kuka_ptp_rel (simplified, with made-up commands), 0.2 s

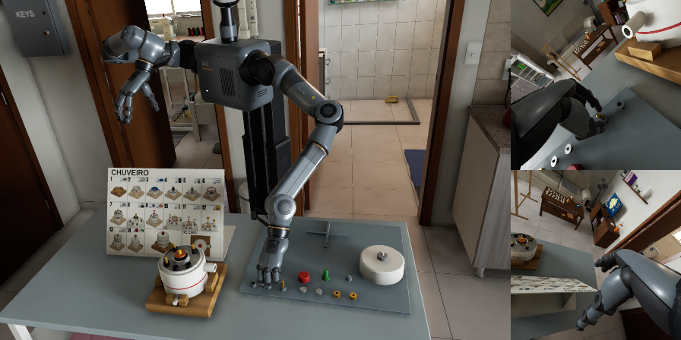R joints 93 48 -59 104 -111 94 -108, 505 24 1291, 0 0 -100, 100 0 0, 96, tips 17 -13 122, 29 106 123, 6 107 125, -18 107 121. L joints 4 69 -35 83 34 -29 55, 523 549 877, 0 0 -100, -93 -36 0, 9, tips 16 -29 124, 25 -64 125, 6 -44 75, -13 -40 66. Torso joints 805. Camera 1138 1142 1717, -63 -61 -48, -66 74 -8

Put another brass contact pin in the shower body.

R: PTP_REL {A1 0.00, A2 -0.07, A3 -0.03, A4 -0.12, A5 -0.02, A6 -0.03, A7 -0.05}
L: PTP_REL {A1 0.11, A2 -0.10, A3 -0.06, A4 -0.16, A5 0.05, A6 0.02, A7 -0.10}
L: GRIP(5.4)
L: SET_thumb({thumb_x 0.9, thumb_y -4.0, thumb_z 0.0})
L: SET_index({index_x 0.3, index_y 2.1, index_z 0.0})
